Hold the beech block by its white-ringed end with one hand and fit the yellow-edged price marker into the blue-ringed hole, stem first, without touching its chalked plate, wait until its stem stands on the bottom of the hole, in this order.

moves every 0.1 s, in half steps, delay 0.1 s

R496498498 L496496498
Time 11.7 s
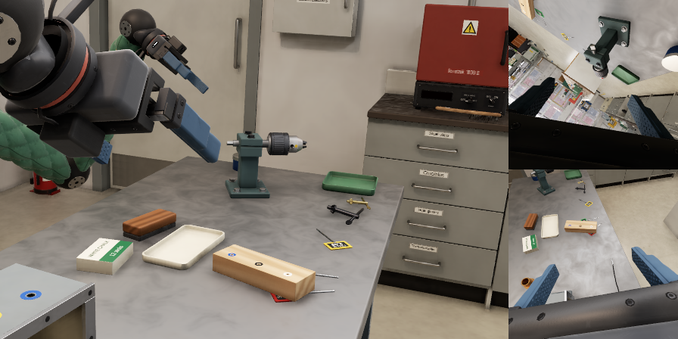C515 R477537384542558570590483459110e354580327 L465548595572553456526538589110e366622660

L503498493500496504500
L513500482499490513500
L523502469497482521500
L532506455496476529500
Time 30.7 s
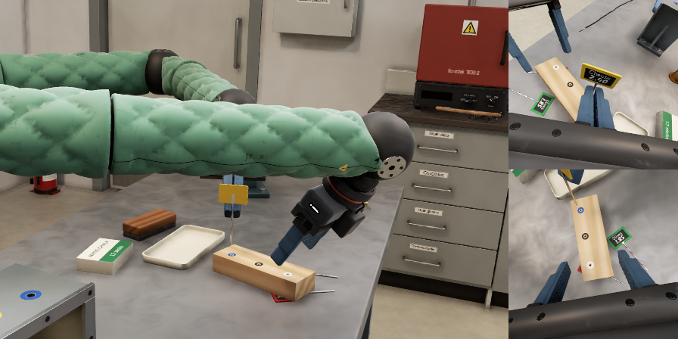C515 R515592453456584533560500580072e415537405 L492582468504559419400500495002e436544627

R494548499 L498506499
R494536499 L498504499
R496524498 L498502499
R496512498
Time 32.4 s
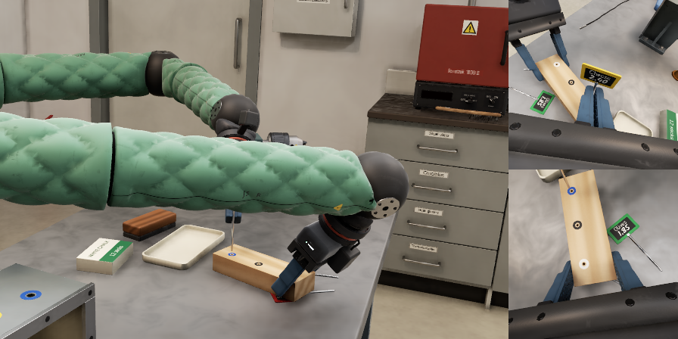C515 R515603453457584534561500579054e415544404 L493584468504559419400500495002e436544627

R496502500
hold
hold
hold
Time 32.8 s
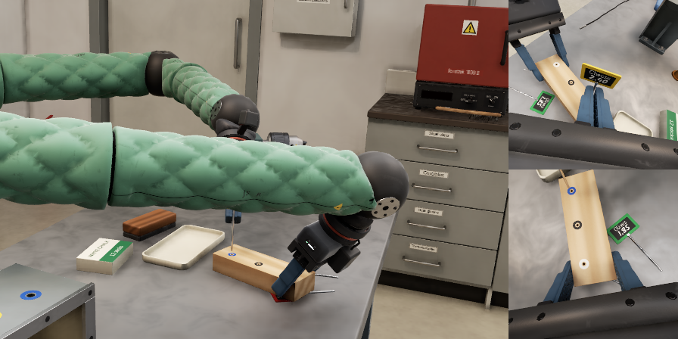C515 R515603453457584534561500579054e415544405 L493584468504559419400500495002e436545627

hold
hold
L499496502
hold
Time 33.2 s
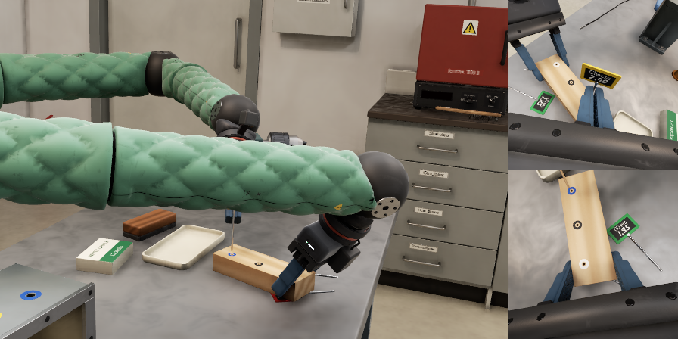C515 R515603453457584533561500579054e415544405 L493584468504559419400500495002e436545627

hold
hold
L496502498
L496506498
L496506498
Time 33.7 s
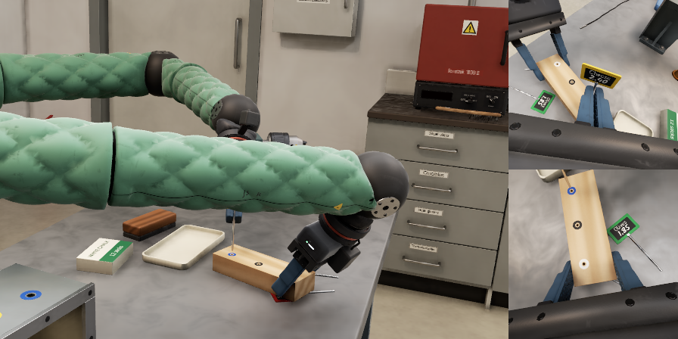C515 R515603453457584533561500579054e415544405 L493584469504559419400500495002e436545627

L498504499
L496504498
R495502497500500500500 L496504498
hold
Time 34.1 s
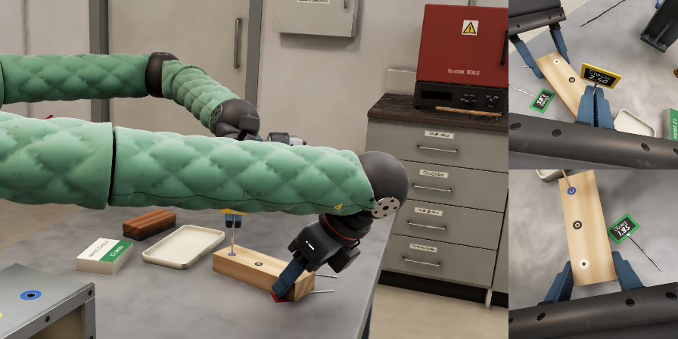C515 R515603453457584533561500579054e415544405 L493586469504559419400500495002e436546627

L498500499
hold
R496502500
hold
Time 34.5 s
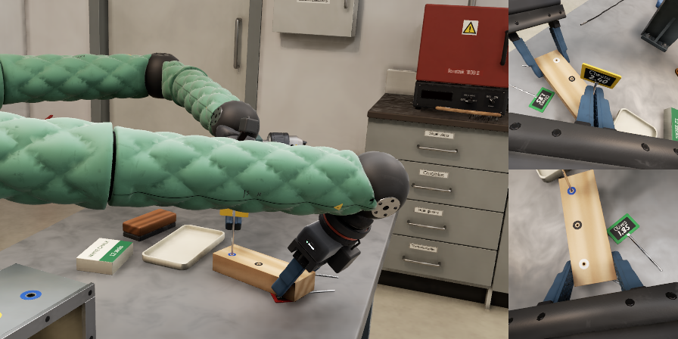C515 R515603453457584533561500579054e415544405 L493587469504559419400500495002e436546627

hold
hold
L496502498
R495502497 L496506498
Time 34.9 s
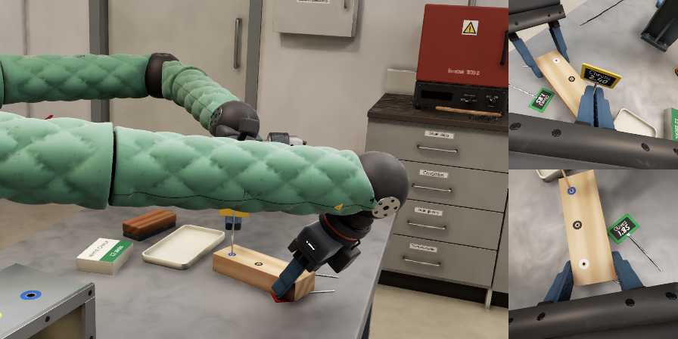C515 R515603453456584533561500579054e415544405 L493587469504559419400500495002e436546627

L498508499
L498506499
L496504498
hold
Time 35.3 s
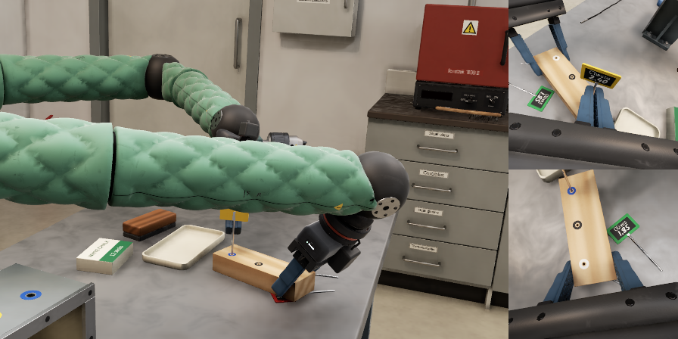C515 R515603453456584533561500579054e415544405 L493589469504559419400500495002e436547627

hold
hold
L498498499500500500528
hold
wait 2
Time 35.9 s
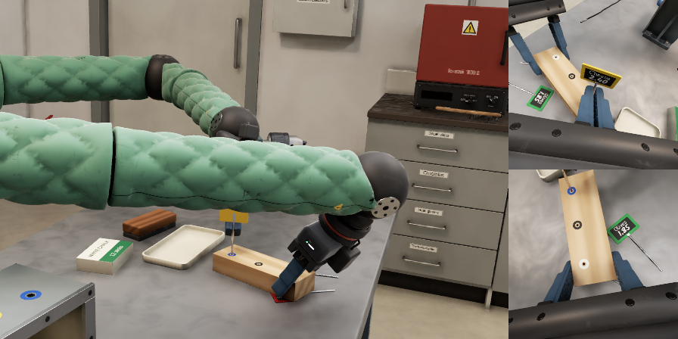C515 R515603453457584533561500579054e415544405 L493589469504559419400500495008e436547627

L497496497
hold
L497494503
L496492514
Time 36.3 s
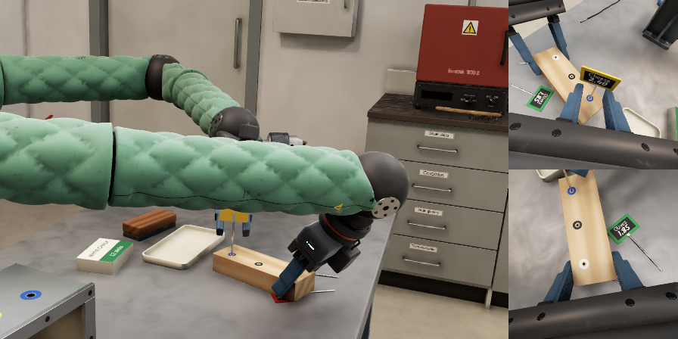C515 R515603453457584533561500579054e415544405 L493589468504559419400499495030e436547627

L496486527
R496502500 L496480538
R496502500500500500518 L494470546
L495460555
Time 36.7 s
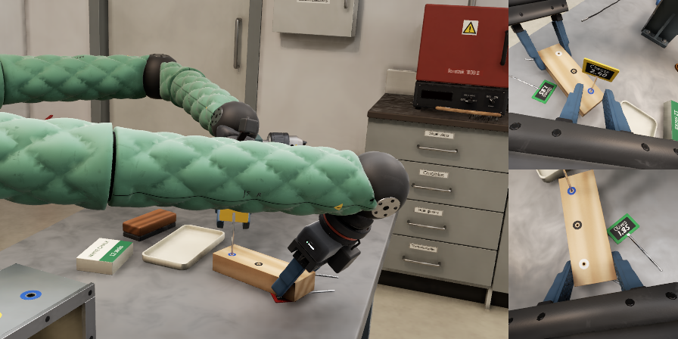C515 R515603453456584533561500579054e415544405 L492587474504559419400500494030e433547631

R496494498 L495450559
R497478497 L494444557
R499458493 L492446545
R502442490 L493454534
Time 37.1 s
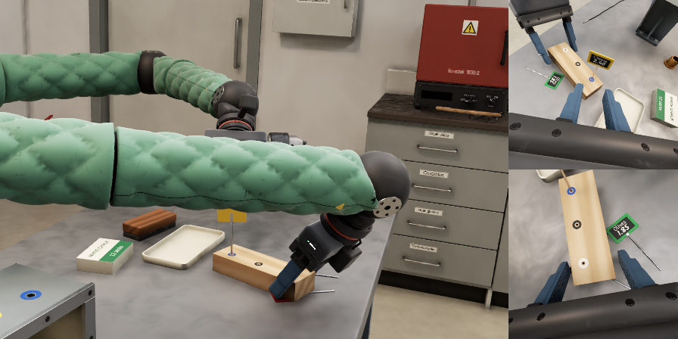C515 R516602453456584533561500579072e415543405 L492578486504559419400500494030e426545640

R506428487e515486568 L496470518e497494503
R510416487 L498486508
R509418484
R502446490
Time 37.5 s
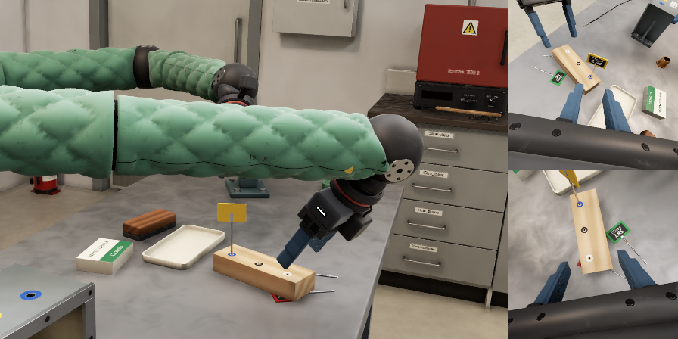C515 R518587451457584534561500579072e416537410 L491572491504559419400500494030e423543644

R496468489499500502500e513506587
R493476492e509500586
R491478496499500497500
R489488499
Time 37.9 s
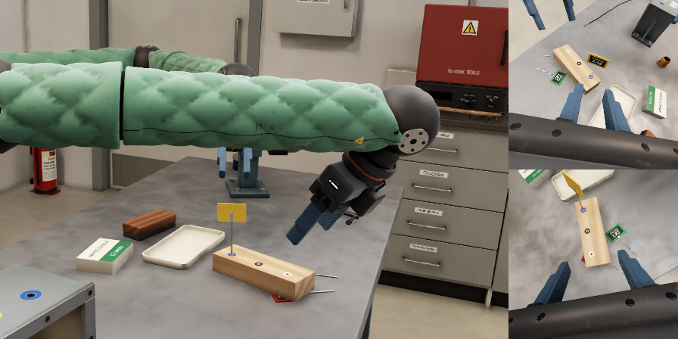C515 R520580449456583534561501579072e417531418 L492572491504559419400499495030e423543643

hold
hold
R487500499
hold
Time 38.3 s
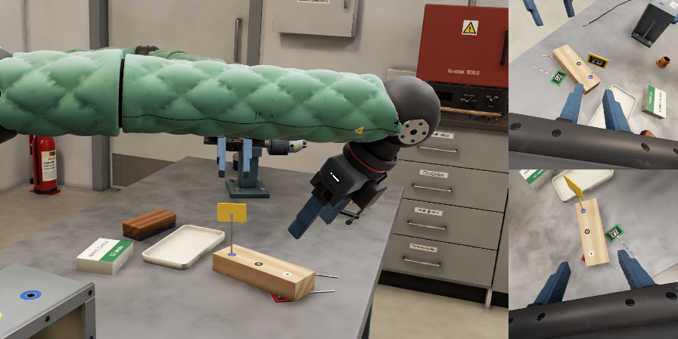C515 R521578449457584533561500579072e417530419 L491572491504559419400500495030e423543643

hold
hold
R487498499
hold
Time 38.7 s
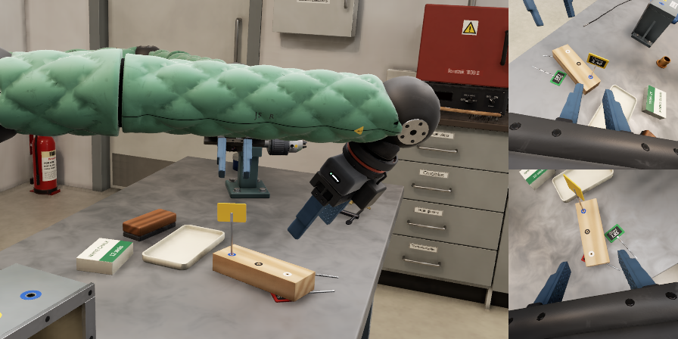C515 R520578449457584533561500579072e416530418 L491572491504559419400500495030e423543643

hold
hold
hold
hold
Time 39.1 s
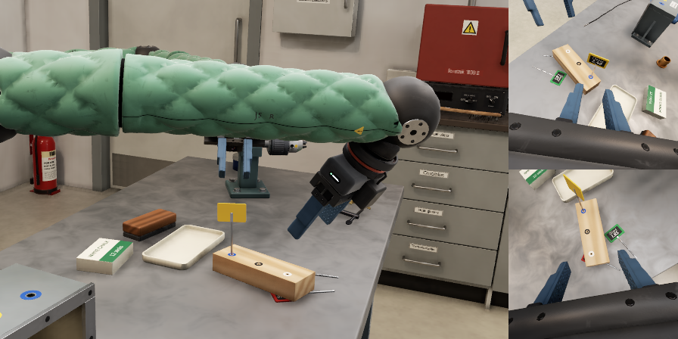C515 R521578449457584533561500579072e417530418 L492572491504559419400499495030e423543643

hold
